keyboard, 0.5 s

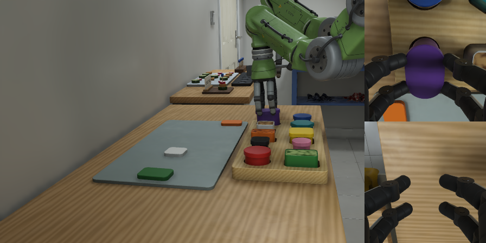R 319 203 1473, 0 100 0, -27 0 -96, 31, tips 18 -24 147, 18 24 146, -18 24 146, -18 -24 146. L 237 269 1180, 8 100 -2, -30 0 -96, 36, tips 19 25 145, 18 -27 145, -18 -26 145, -18 26 145. Base. Camera 342, -1 24 97, 100 5 0

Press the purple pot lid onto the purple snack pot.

L> d3 f13 s2 i1 e1 j4 thumb 1 35 16 index 0 -48 25 middle 0 -47 25 ring 0 46 24
